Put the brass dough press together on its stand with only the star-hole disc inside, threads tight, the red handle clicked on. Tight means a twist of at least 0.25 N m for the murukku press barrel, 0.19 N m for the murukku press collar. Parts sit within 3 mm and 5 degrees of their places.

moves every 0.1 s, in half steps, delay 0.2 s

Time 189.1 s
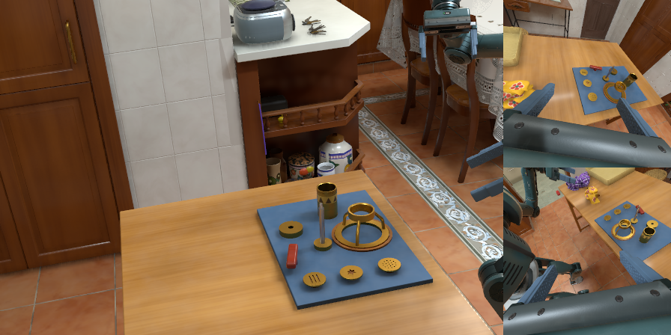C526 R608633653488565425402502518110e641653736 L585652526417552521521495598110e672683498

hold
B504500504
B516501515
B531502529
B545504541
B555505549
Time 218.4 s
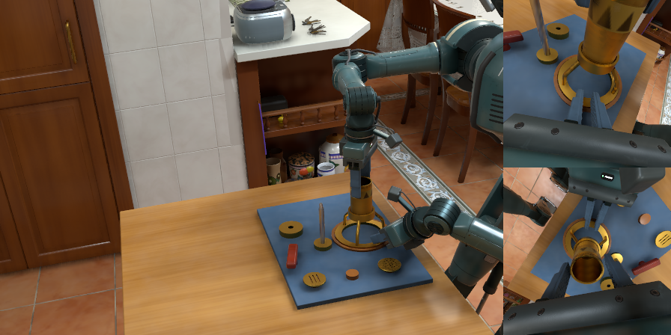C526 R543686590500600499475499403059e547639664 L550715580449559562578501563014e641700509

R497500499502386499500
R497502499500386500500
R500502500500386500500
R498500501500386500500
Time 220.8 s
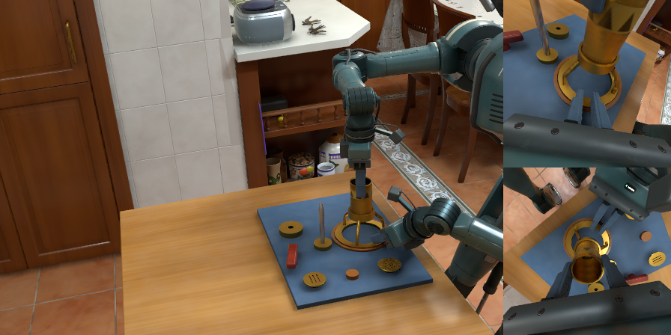C526 R544686590501600500463500407049e547639664 L550715580449559562578501563014e641700509

R497502499499616503500
R497502499499616503500
R497502499499614503500
R498502501499614503500
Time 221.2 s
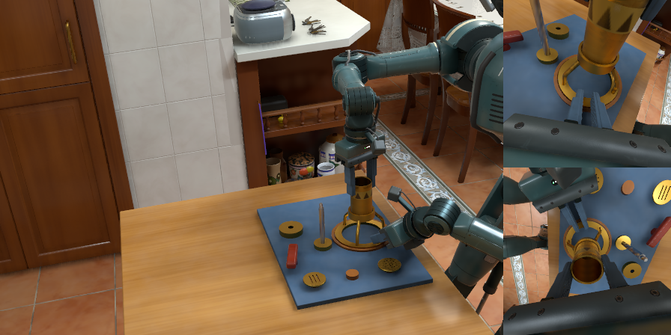C526 R543687590501600499406501466049e547640664 L550715580449559562578501563014e641700509

R498502501499614503500
R498502501501614502500
R498502501501614502500
R500502500501614502500
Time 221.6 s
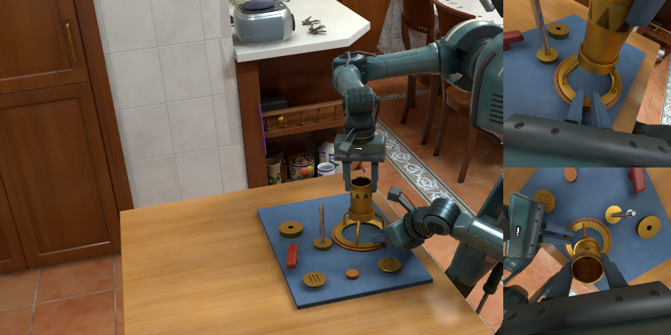C526 R543687590501600499416501555049e547641664 L550715580449559562578501563014e641700509

R500500500501614502500
R500500500501614502500
R499500498501614502500
R499500498501614502500
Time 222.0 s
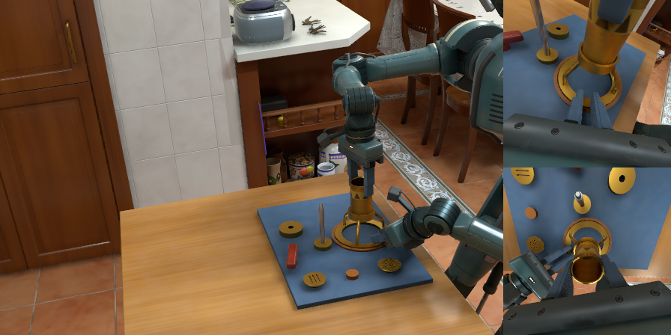C526 R543687590501600499474501597049e547642664 L550715580449559562578501563014e641700509

R499500498501614502500
R499500498500614500500
R499500498500614500500
R499500498500614500500
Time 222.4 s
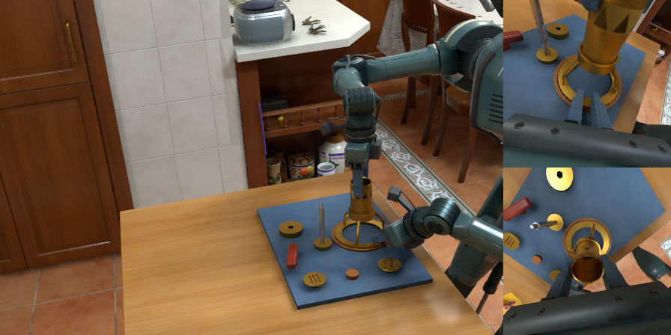C526 R543687590500600499553501584049e547643664 L550715580449559562578501563014e641700509

R499500498500612500500
R499500498500578500500
R499500498500534500500
hold
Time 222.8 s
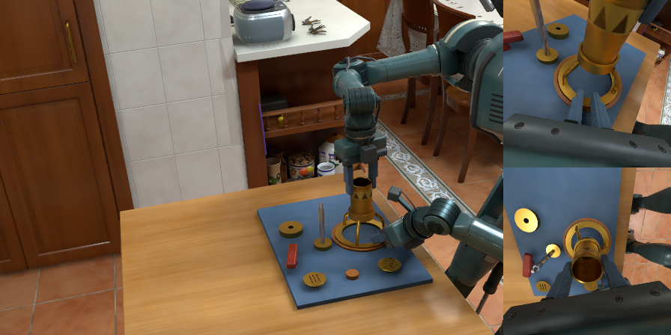C526 R543687590500600499596500527049e548645664 L550715580449559562578501563014e641700509

hold
R499500498500500500510
hold
hold
